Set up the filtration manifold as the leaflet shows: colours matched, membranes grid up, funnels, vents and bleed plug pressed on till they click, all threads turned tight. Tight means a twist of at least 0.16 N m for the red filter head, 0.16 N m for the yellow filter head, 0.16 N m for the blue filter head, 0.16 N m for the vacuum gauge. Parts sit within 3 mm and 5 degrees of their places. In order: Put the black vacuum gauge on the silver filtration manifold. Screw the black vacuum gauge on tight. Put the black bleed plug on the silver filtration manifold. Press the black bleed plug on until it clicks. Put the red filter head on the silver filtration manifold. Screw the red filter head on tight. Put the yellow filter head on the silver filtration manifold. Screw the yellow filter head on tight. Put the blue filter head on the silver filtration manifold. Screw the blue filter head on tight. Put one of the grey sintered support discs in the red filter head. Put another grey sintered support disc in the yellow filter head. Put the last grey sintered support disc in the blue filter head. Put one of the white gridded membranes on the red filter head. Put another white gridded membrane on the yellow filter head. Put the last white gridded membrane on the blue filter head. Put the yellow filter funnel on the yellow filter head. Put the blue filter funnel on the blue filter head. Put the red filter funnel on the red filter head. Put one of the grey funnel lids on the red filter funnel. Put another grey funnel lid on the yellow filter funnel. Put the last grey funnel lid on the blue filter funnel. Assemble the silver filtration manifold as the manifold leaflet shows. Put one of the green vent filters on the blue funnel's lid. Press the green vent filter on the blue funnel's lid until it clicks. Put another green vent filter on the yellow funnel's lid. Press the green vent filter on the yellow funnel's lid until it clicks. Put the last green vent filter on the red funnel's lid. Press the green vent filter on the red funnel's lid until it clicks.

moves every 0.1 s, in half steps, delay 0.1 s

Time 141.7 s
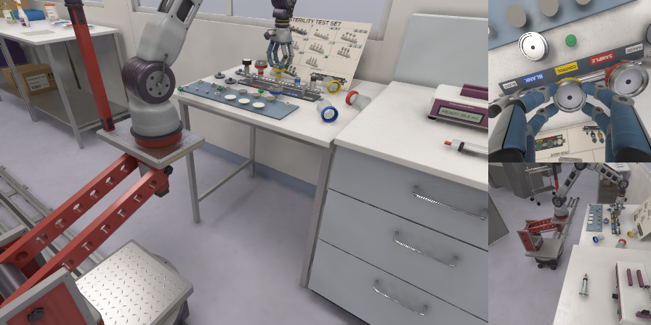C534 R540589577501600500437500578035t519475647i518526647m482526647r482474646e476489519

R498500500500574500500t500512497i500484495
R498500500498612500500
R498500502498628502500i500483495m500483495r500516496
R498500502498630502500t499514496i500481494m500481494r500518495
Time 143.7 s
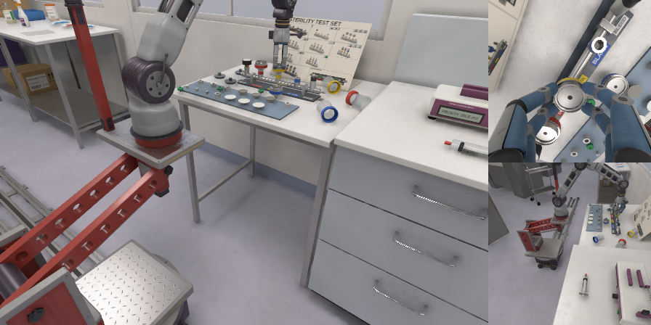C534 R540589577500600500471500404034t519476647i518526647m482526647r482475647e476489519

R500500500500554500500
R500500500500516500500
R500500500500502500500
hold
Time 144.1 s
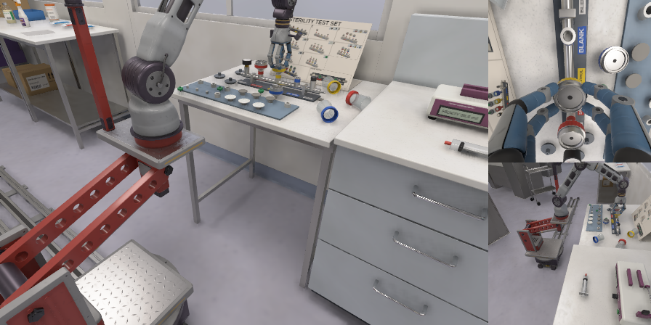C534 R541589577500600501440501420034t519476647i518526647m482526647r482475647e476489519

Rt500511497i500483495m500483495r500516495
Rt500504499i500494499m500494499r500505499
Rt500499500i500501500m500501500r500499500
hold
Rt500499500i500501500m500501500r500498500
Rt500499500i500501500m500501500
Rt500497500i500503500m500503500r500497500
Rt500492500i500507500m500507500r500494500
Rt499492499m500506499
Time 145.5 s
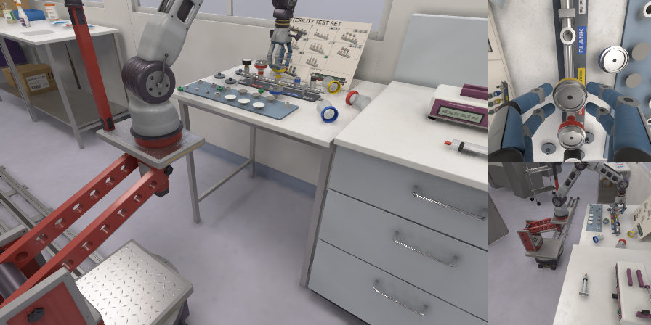C534 R541589577500600500441500419050t518467646i518533646m482533646r482468647e476489519

R498500500500404500500
R498500500502378500500
R500500500502372500500
R500500498502372500500
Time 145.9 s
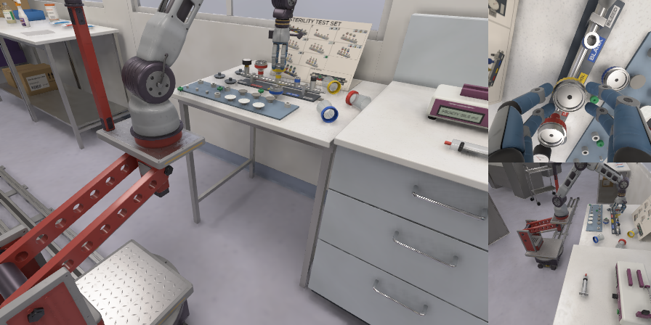C534 R540589577500600500500500400049t518467646i518533646m482533647r482468647e476489519

R500500500500370500500
R500500500500370500500
R500500500502370500500
R500500500502372500500
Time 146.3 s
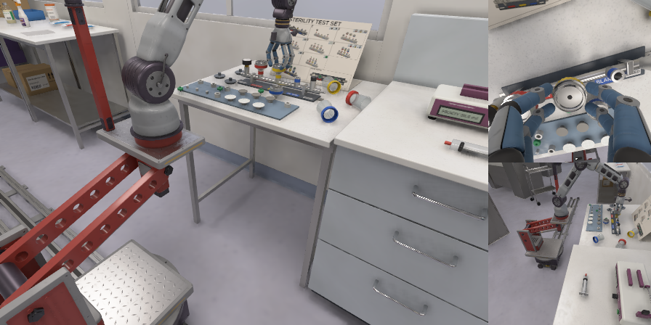C534 R540589577500600500585500447049t518467646i518533646m482533647r482468647e476489519

R502500500502372500500
R500500500500370500500
R500500500500370500500
R500500500500372500500
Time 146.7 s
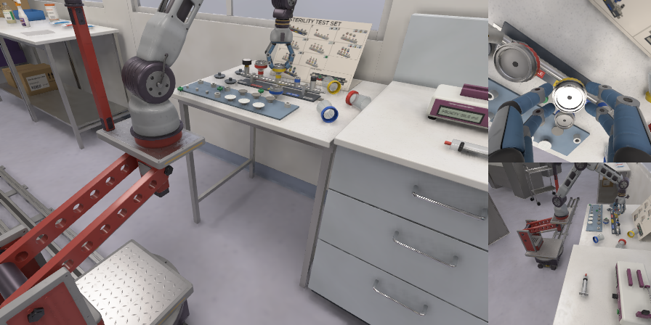C534 R540589577500600499597500522049t518467646i518533646m482533647r482468647e476489519

R500500500502372502500
R500500500502372502500
R500500502502370500500
R500500500502370500500
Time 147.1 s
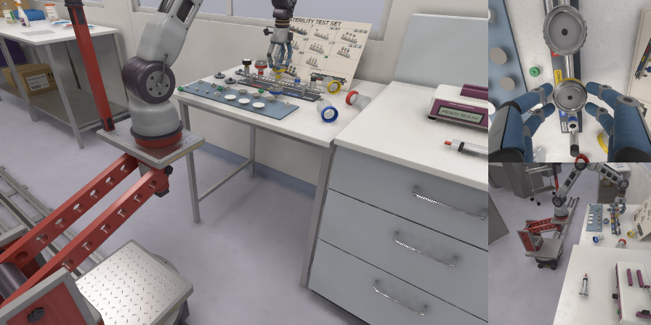C534 R540589577500600500544500590049t518467646i518533646m482533647r482468647e476489519

R500500500500370500500
R500500500500372500500
R500500502500380500500
R500500500502420500500
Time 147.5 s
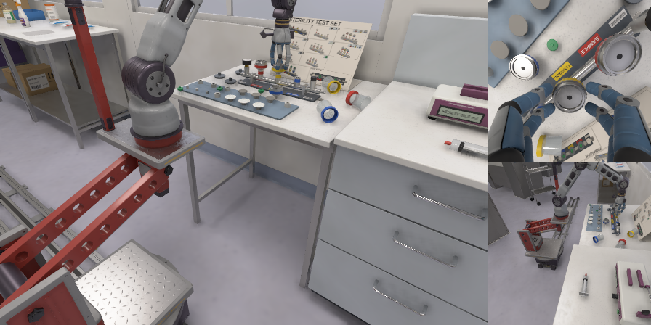C534 R540589577500600500458500591049t518467646i518533646m482533647r482468647e476489519

hold
R500500498500494500500
R500500500
hold
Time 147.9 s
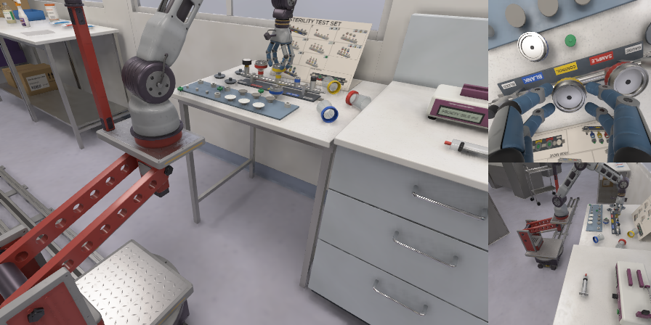C534 R540589577500600500437500578049t518467646i518533646m482533647r482468647e476489519

Rt500503500i500497500m500497500r500504500
Rt500505500i500495500m500495500r500505500
Rm500495500r500506500
Rt500505500i500495500m500495500r500506500
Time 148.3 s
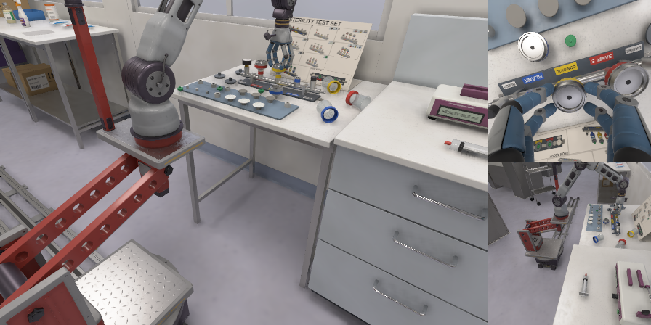C534 R540589577500600500437500578042t518471646i518529646m482529647r482472647e476489519

Rt500505500i500495500m500495500r500506500
Rt500502500i500495500m500495500r500501500
Rt500503499i500496499m500496499r500506498
Rt500510497i500486496m500486496r500516495
Rt500517494i500477491m500477491r500526490
Rt500519493i500474490m500474490r500529489
R500500500500524500500t500518494m500473490
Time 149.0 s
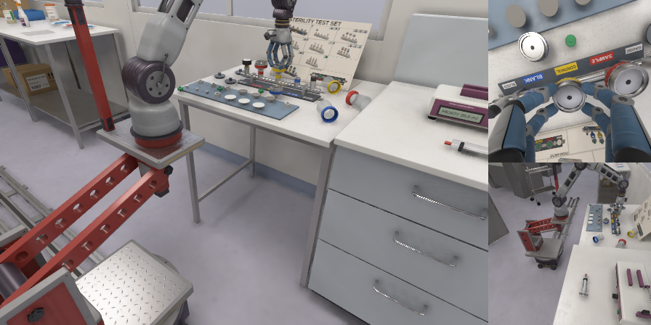C534 R540589577500600500437500578034t519475646i518525646m482526647r482474647e476489519

R500500500500568500500
R500500500498604500500i500474490
R500500502498618500500t499516494m500473489
R500500502498620500500
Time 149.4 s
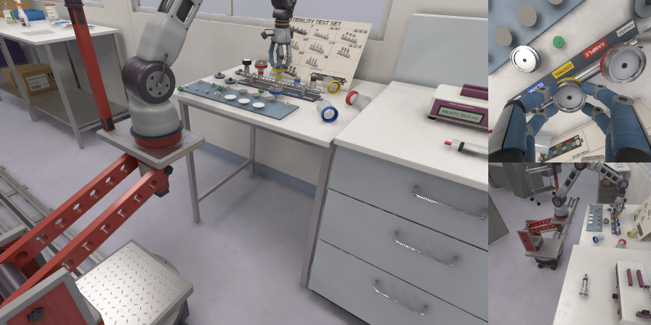C534 R540589577501600500492500600033t519476646i518525646m482526647r482474647e476489519

R500500502498620500500
R500500500498620502500
R500500500498620502500
R500500500498620500500
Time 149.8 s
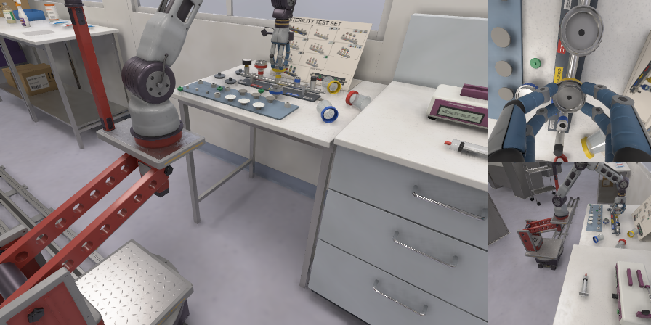C534 R541589577500600500560500580034t519476646i518525646m482526646r482474647e476489519

R500500502498618500500
R500500502498618502500
R500500502500620502500
R500500500500620500500
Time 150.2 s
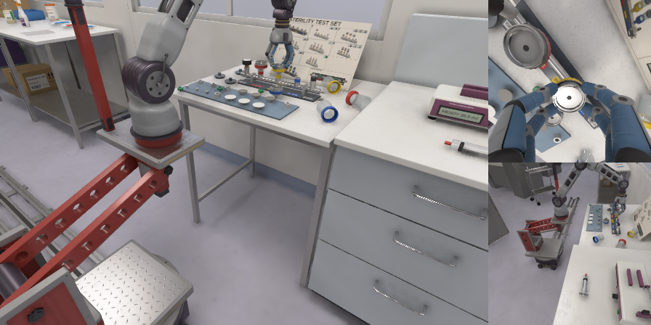C534 R541589577500600499599500510034t519476646i518525646m482525646r482474647e476489519

R500500502500620500500
R500500502500620502500
R500500502500620502500
R500500502500620502500
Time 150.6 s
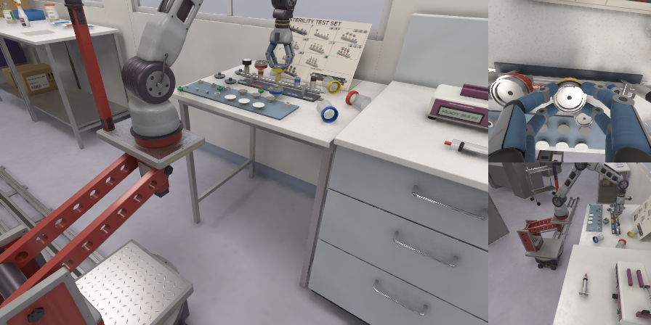C534 R541590577500600500575500433034t519476646i518525646m482526646r482474647e476489519

R500500502500620500500
R500500500500620500500
R500500500500620500500
R500500500500594500500
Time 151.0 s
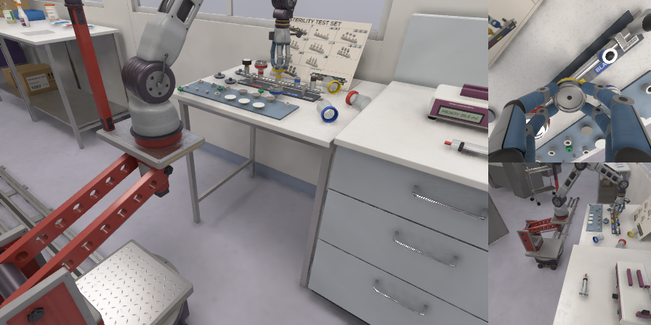C534 R540590577500600500491500400034t519476646i518525646m482526647r482474647e476489519

R500500502500552500500
hold
hold
hold
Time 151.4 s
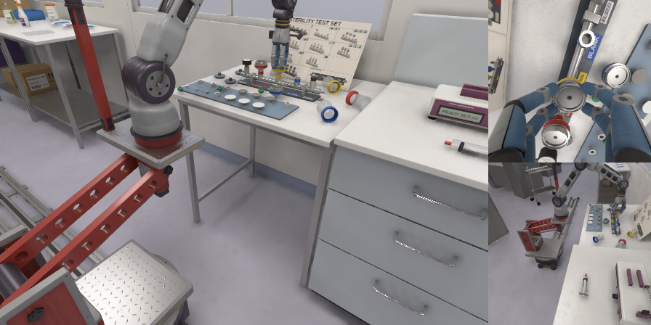C534 R540590577500600500470500405034t519476646i518526646m482526647r482474647e476489519

Rt500514495i500477492m500476491r500525491
Rt500504498i500489496m500489496r500512496
Rt500493501i500504500m500504500r500496500
Rt499489501i500510500m500509500r500490500
Rt499488501i500511501m500511500r500488500
Rt500493500r500491500
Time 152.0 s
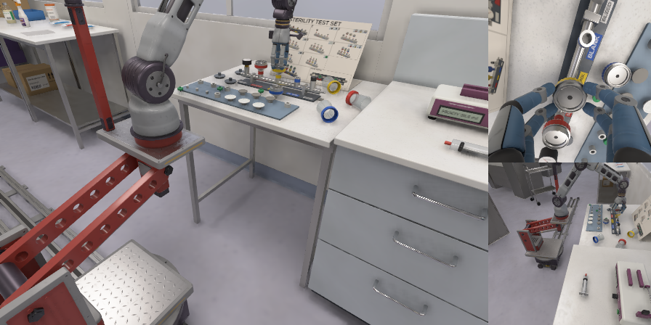C534 R540590577500600500469500405053t518465647i518534647m482534646r482466647e476489519

Rt500498500i500503500m500503500r500497500
hold
Rt500501500
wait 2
R501484494500464500500t500496500i500504500m500504500r500496500
R500470486500428500500t500495500i500505500m500505500r500495500
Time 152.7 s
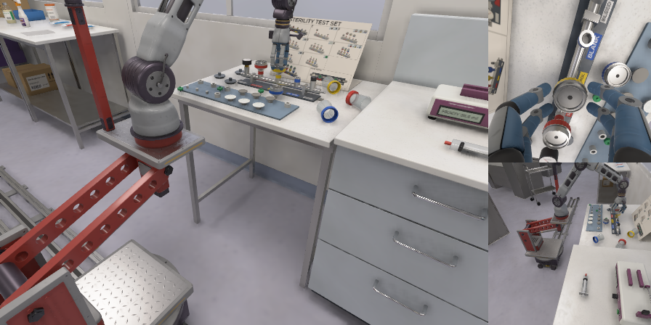C534 R540590577500600500470500405055t518464646i518536646m482535646r482464647e476489519

R497464475502406500500
R495474465502400500500
R492478456502398500500
R492486453500398500500
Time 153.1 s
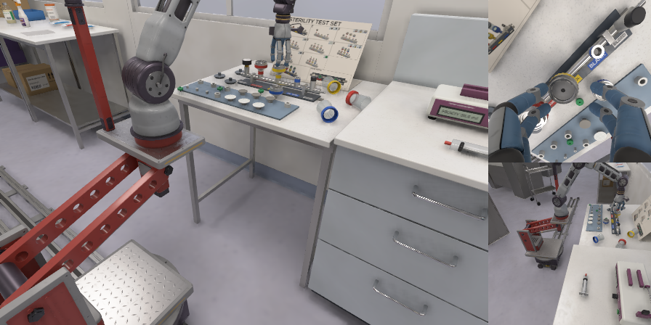C534 R540583570500600501542501409064t518460646i518540646m482540646r482460647e473485514

R493494451500398500500
R493500447500398500500
R491506446500400500500
R491512448500400500500
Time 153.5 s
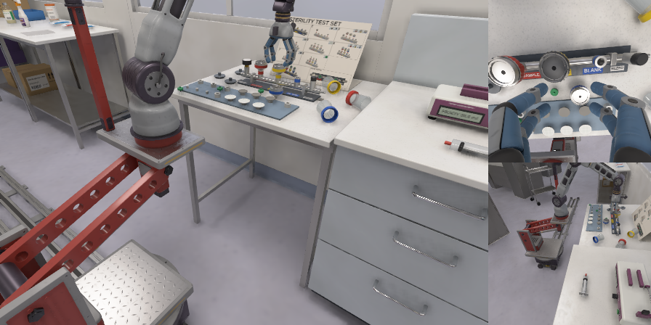C534 R538582561500600500587500450064t518460646i518540646m482540646r482460647e469481508

R492520453500400500500
R494522457502398500500
R495522465502398500500
R496520473500404500500
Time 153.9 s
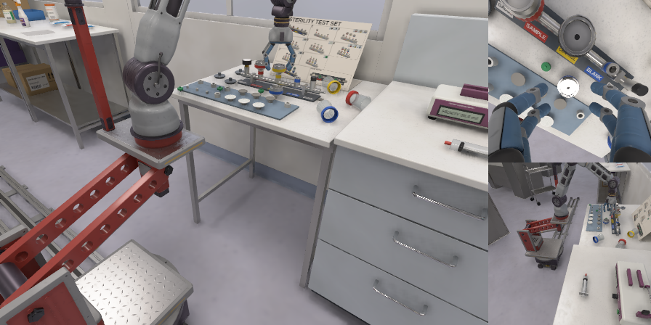C534 R537587551500600501596500526064t518460646i518540646m482540646r482460647e468479504

R498512488500436500500
R501504494500472500500
hold
R500500500
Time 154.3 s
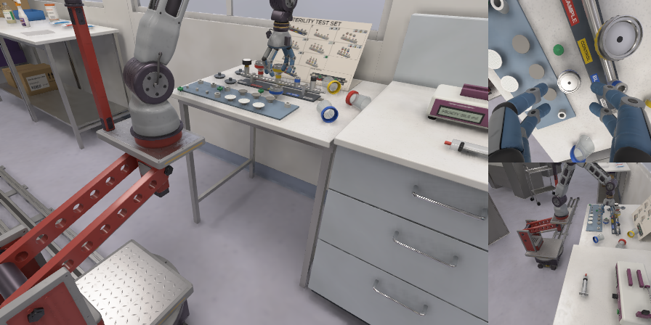C534 R536588549500600500585500553064t518460646i518540646m482540646r482460647e468479503

hold
R500514502t500502500i500498500m500498500r500502500
R500540502t500507499i500491499m500491499r500509499
R498562502t500502500i500498500m500498500r500502500
R498570502
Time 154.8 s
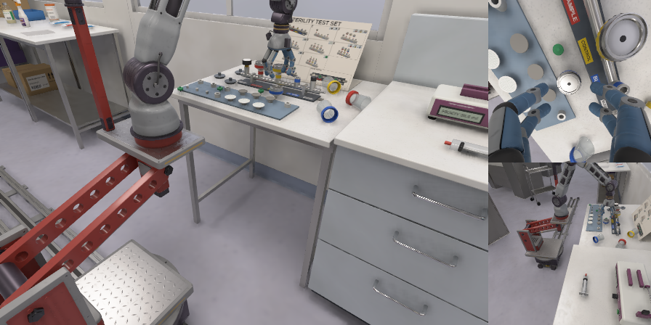C534 R536595550500600500585500553055t518464646i518535646m482535646r482465646e471481505

R500562502
R502548502
R500528500
hold
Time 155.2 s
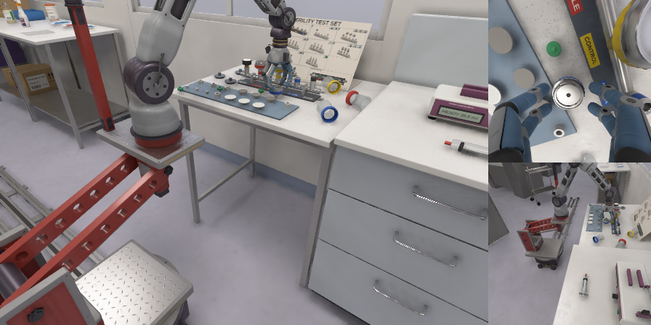C534 R536604550500600500585500553060t518462646i518538646m482538646r482462647e475484508

hold
hold
Rt500503500i500497500m500497500r500503500
Rt500505500i500495500m500495500r500505500
hold
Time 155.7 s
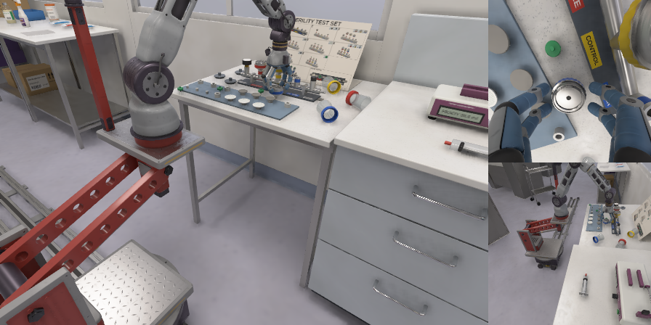C534 R536605550500600500585500553056t518464646i518536646m482536646r482464647e475484508

Rt500505500i500495500m500495500r500505500
Rt500505500i500495500m500495500r500505500
Rt500505500i500495500m500495500r500505500
Rt500505500i500495500m500495500r500505500
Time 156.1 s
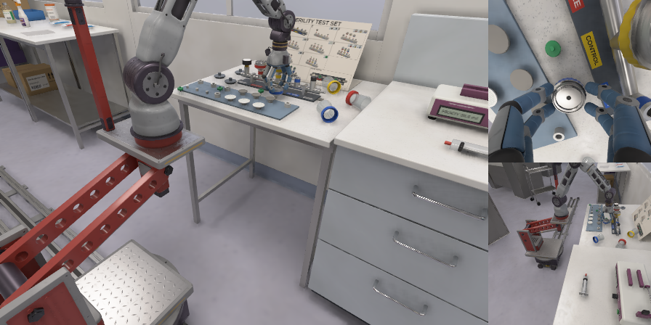C534 R536605550500600500585500553044t518470646i518530646m482530646r482470647e475484508

Rt500505500i500495500m500495500r500505500
Rt500499500i500495500m500495500r500505500
Ri500499500m500499500r500499500
Rt500506498i500493498m500493498r500508498
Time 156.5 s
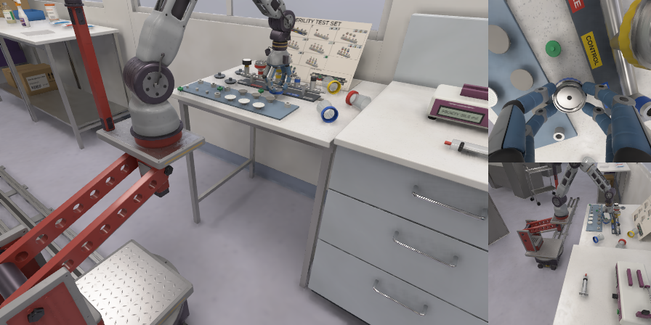C534 R536605550500600500585500553040t518471647i518527647m482527647r482472647e475484508

Rt500512497i500486496m500486496r500515495
Rt500513497i500485496m500485496r500517495
Rt500510498i500487496m500487496r500514496
Ri500486496m500486496
Rr500515496
Ri500485496
hold
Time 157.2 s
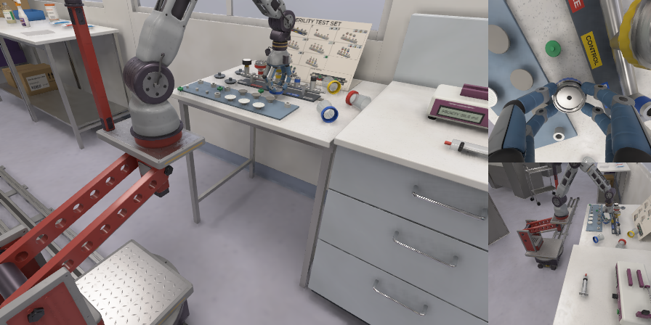C534 R536605550500600500585500553035t519474646i518525646m482525646r482473646e475484508

Rt499510497i500484495m500485495
R502498500498494500500m500484495r500516495
R506480503500462500500t499511497r500517495
R511460508500426500500i500482495m500483495r500518495
R521442511502400500500t500513496i500480494m500481494r500520494
R530438518502392500500
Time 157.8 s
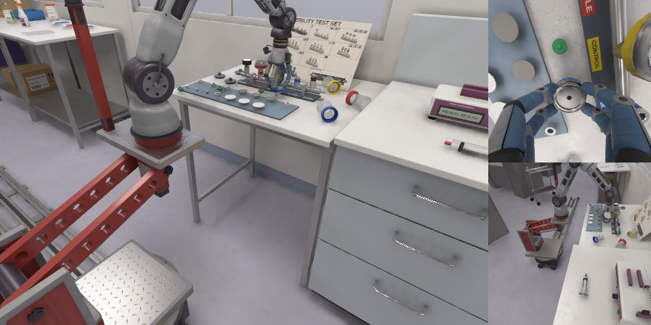C534 R537600551500600500563500578035t519474646i518525646m482525646r482473646e474483507

R537436521502388502500i500480493
R541440524500386500500
R545446524500386500500
R547452527502386500500
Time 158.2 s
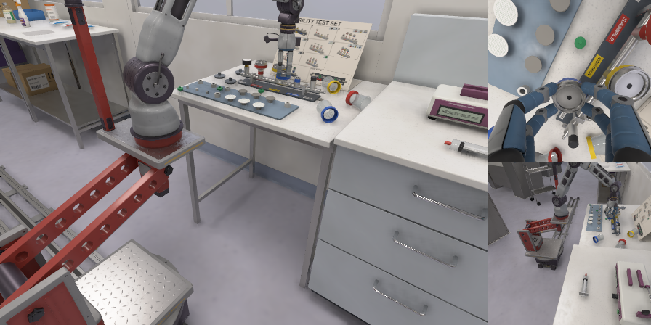C534 R545588555500600500491500600035t519475646i518525646m482525646r482473646e475484508

R547462527502386502500
R545472524502386500500
R541484522502388500500
R537496521502388500500
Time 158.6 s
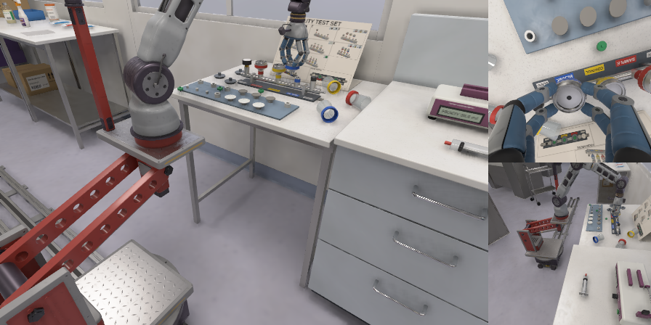C534 R554581560499600500423499564035t519475646i518525646m482525646r482473646e481489511

R528514516502396500500
R519524511502410500500
R509522505502444500500
hold
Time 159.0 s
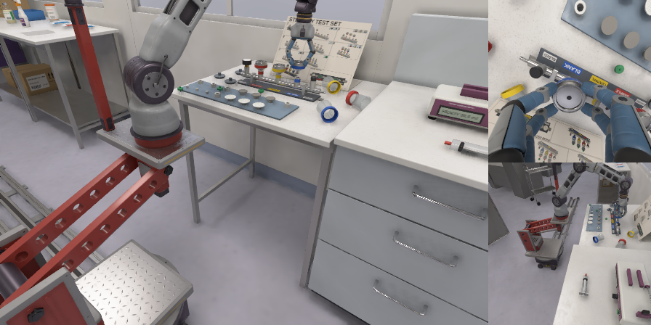C534 R560584563499600500400499502035t519475646i518525646m482525646r482473646e485493514

hold
hold
R498504498
R499512496
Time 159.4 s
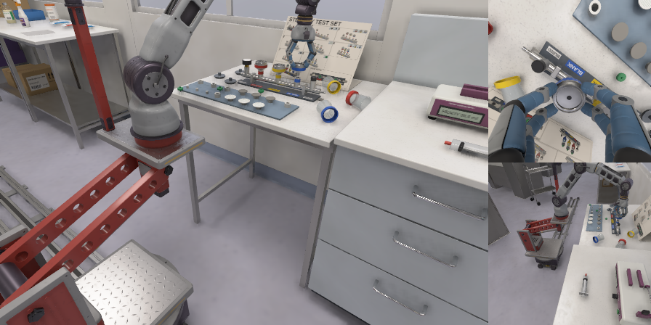C534 R560585563499600500400499498035t519475646i518525646m482525646r482473646e485493514

R499516496
R500514498
R500512500
R500510500
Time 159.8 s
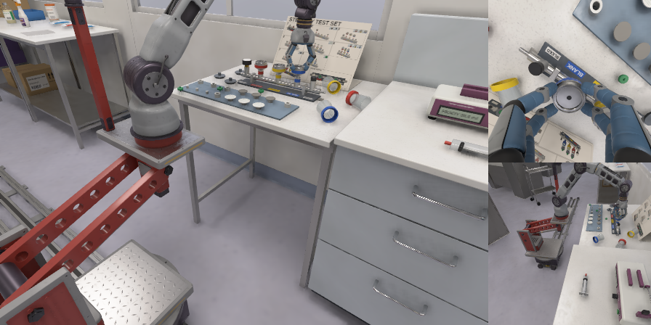C534 R559588563499600500400499498035t519475646i518525646m482525646r482473646e486493514

R500506500
R500502500t499512496i501480493m501480493r501520494
hold
hold
R500502500500546500500
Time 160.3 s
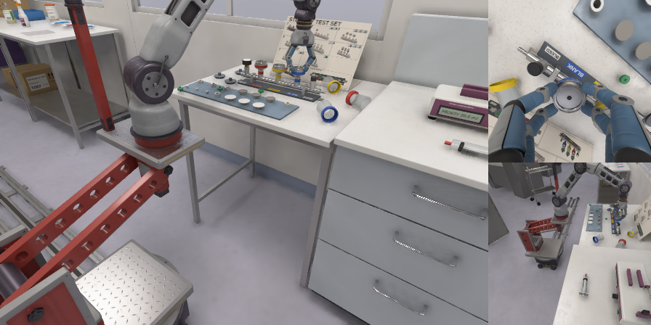C534 R559589563499600500400499498034t519475646i518525646m482525646r482473646e486493514

R500502500498594500500
R500502500498622502500i501480493m501480493r501520494
R500502500498624502500i501480493m501480493r501520494
R500502500500624500500i501480493m501480493r501520494
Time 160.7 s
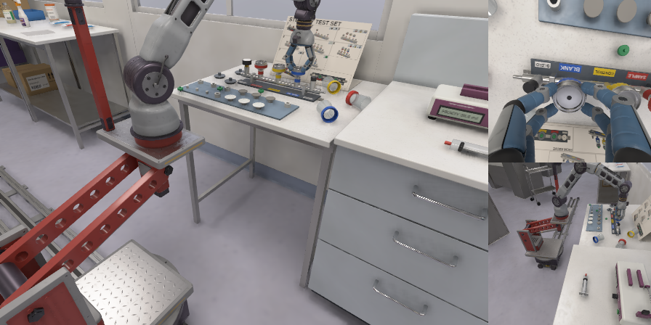C534 R559589563499600501424499565034t519475646i518525646m482525646r482474646e486493514

R500502500498622500500i501480493m501481494r501520494
R500500498498622502500i501480493m501480493r501520494
R500500498498622502500i501480493m501480493r501520494
R500500498500624500500i501480493m501481494r501520494
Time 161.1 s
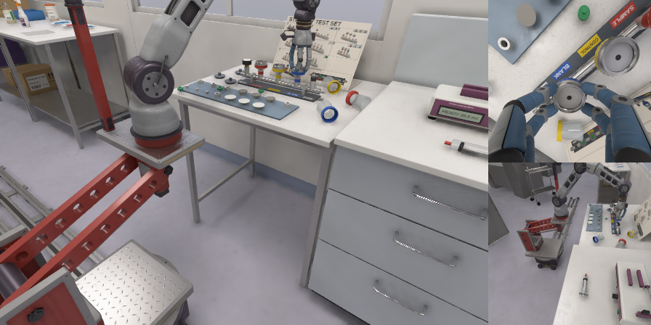C534 R560589563500600501498499600034t519475646i518525646m482525646r482474646e486493514

R498500500498624500500i501480493m502481494r502520494
R498500500498624500500i502480493m502481494r502520494
R500500500498622502500i502480493m502481494r502520494
R500500498500622502500i502480493m502480493r502520494
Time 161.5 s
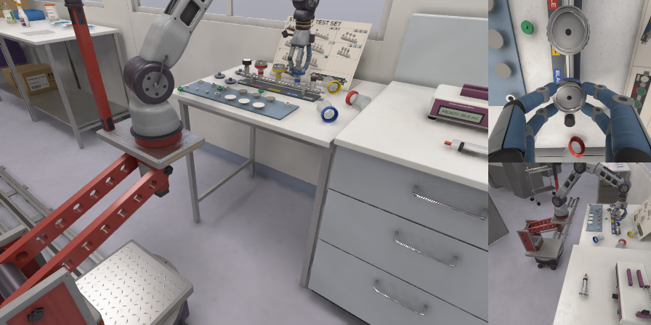C534 R560589563501600501574498567034t519475646i518525646m482525646r482474647e485492514

R500500500500624502500i502480493m502480493r502520494
R498500500498624500500i502480493m502480493r502520493
R498498500498624500500i502480493m502481494r502520494
R498498500500622500500i502480493m502481493r502520493
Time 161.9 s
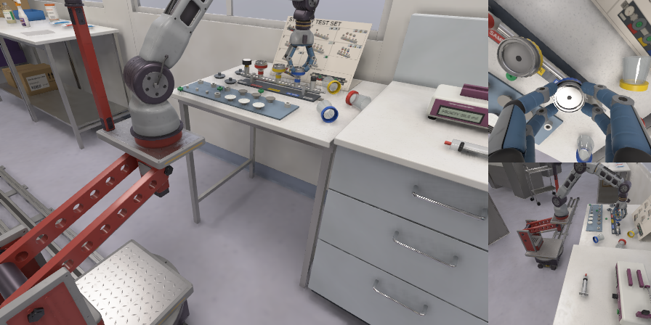C534 R560589563502600500599498489034t519475646i518525646m482525646r482474647e485492514

R500498500500622502500i502481493m502480493r502520493
R500498500500624502500i502481493m502480493r502520493
R500498500498624500500i502480493m502480493r502520493
R498498500498624500500i502480493m502480493r502520493
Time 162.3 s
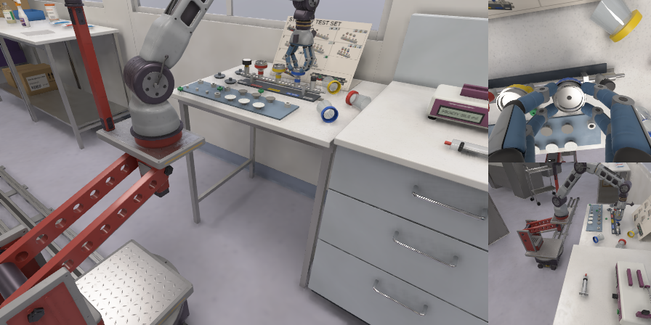C534 R560589563501600499557499418034t519475646i518525646m482525646r482474647e485493514

R500498500500622500500i502480493m502480493r502519494
R500498500500622500500i502481493m502480493r502519494
R500498500498624500500i502480493m502480493r502519494
R500498500498624500500i502480493m502480493r502519494
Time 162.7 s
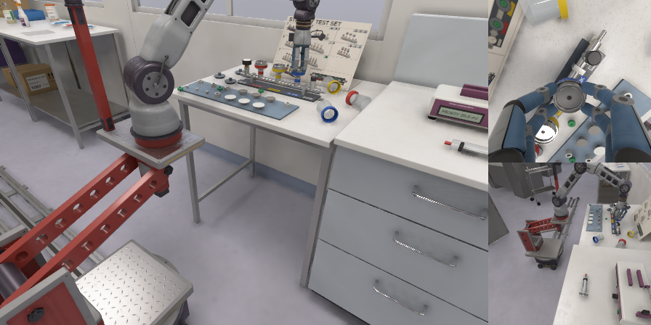C534 R559589563500600499476499403034t519475646i518525646m482525646r482474647e486493514

R500498500498616500500i502480493m502480493r502519494
R500498500498576500500i502480493m502480493r502519494
Ri502480493m502480493r502519494
Ri502479493m502480493r502519494
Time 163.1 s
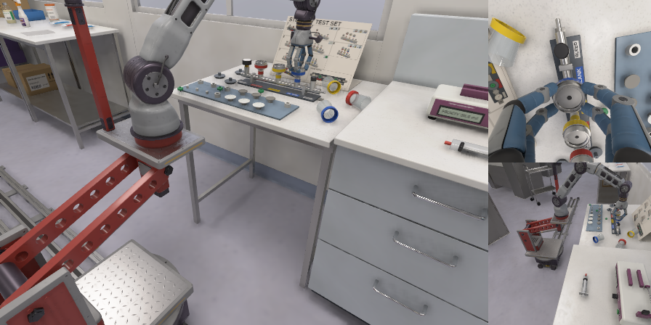C534 R559589563499600499429499430034t519475646i518525646m482525646r482474647e486493514

Ri502479493m502480493r502519494
Ri502479493m502480494r502519494
R500500500500500500500t499506498i501489497m501490497r501510497
Rt500499500i500500499m500499500r500501500
Ri500501500m500501500r500499500
hold
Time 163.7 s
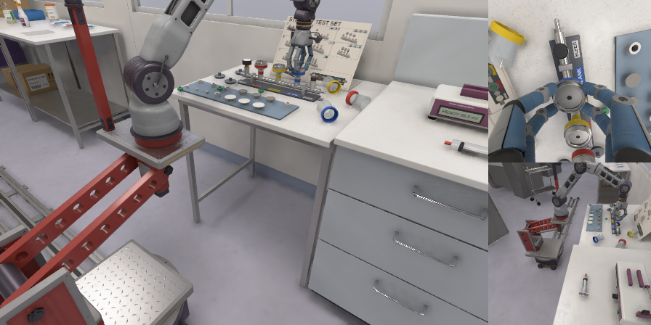C534 R559589563500600499429499430038t519473646i518527646m482527647r482473647e486493514

Rt500499500i500501500m500501500r500498500
Ri500501500r500498500
Rt500495500i500505500m500505500r500494500
Rt500495500m500506500r500494500
Rm500504500r500496500
Rt499499500r500499500
